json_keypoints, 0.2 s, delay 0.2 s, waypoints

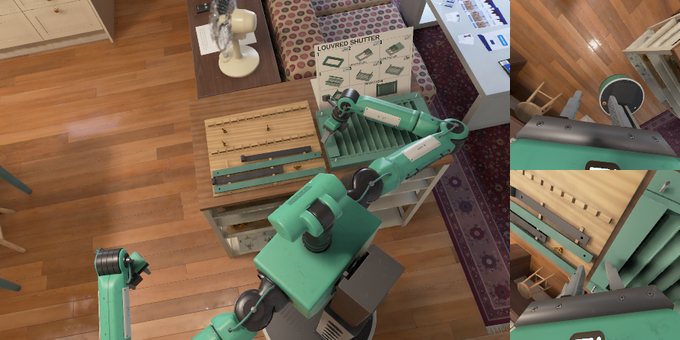R 347 -464 99, 12 36 -93, 1 -93 -36, 39. L 424 420 269, 0 0 -100, -1 -100 0, 52. Base. Camera -121 289 1504, 38 -28 -88, -73 -67 -10
{"right": {"points": [332.0, -506.3, 209.9, 346.3, -436.0, 109.3, 346.8, -491.2, 88.1]}, "left": {"points": [424.3, 419.5, 388.9, 423.7, 383.5, 268.9, 424.4, 455.6, 268.9]}, "base": [0.0, 0.0, 0.000]}

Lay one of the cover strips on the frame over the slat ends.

{"right": {"points": [344.2, -442.5, 220.1, 343.6, -382.5, 112.0, 358.5, -437.8, 97.4]}, "left": {"points": [424.2, 420.8, 389.1, 423.4, 383.9, 269.4, 424.2, 456.0, 268.8]}}
